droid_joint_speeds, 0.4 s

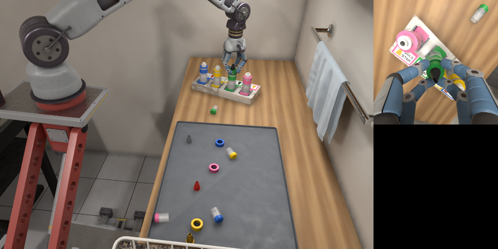R joints 50 61 66 0 54 -168, 640 -549 133, 0 0 -100, -46 89 0, 17, tips 19 -17 146, 18 16 146, -18 6 146, -18 -6 146. Torso joints 562. Base. Camera -582 -596 739, 78 17 -60, 20 -98 -1

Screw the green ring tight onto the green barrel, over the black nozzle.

[0.01, 0.02, -0.03, 0.00, 0.01, 1.95, 1.00, 0.001, 0.015, -0.006, 0.000, -0.016, -0.007, 0.000, -0.017, -0.008, 0.000, 0.016, -0.009, 0.000, 0.000, 0.000, 0.000]
